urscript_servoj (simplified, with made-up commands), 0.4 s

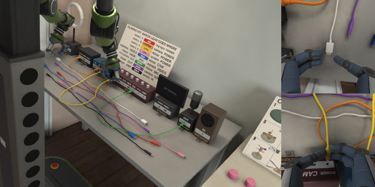R joints -43 22 45 -28 -91 -48, 438 50 30, -1 7 -100, -11 99 7, 4, tips 0 -11 127, 12 10 130, -12 10 130. L joints 35 13 59 -21 -103 -34, 371 471 28, 4 0 -100, -100 0 -4, 25, tips 0 22 129, 12 -20 130, -12 -21 130. Torso joints 816. Base. Camera -491 -863 742, 70 51 -50, 66 -73 18
right: servoj([-0.7475, 0.3864, 0.7903, -0.4928, -1.5835, -0.8359])
right: rq_move(247)
right: set_thumb([0.000, -0.011, 0.127])
right: set_index([0.012, 0.010, 0.130])
right: set_middle([-0.012, 0.010, 0.130])
left: servoj([0.6181, 0.2208, 1.0226, -0.3700, -1.7930, -0.5975])
left: rq_move(204)
left: set_thumb([0.000, 0.022, 0.129])
left: set_index([0.012, -0.020, 0.130])
left: set_middle([-0.012, -0.021, 0.130])
set_torso([0.816])
set_base([0.000, 0.000, 0.0000])

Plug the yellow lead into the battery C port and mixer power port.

right: servoj([-0.7376, 0.3996, 0.7710, -0.4939, -1.5749, -0.8536])
right: rq_move(255)
right: set_thumb([0.000, -0.001, 0.121])
right: set_index([0.012, 0.001, 0.125])
right: set_middle([-0.012, 0.000, 0.125])
left: servoj([0.6184, 0.2206, 1.0237, -0.3703, -1.7941, -0.5982])
left: rq_move(203)
left: set_index([0.012, -0.021, 0.130])
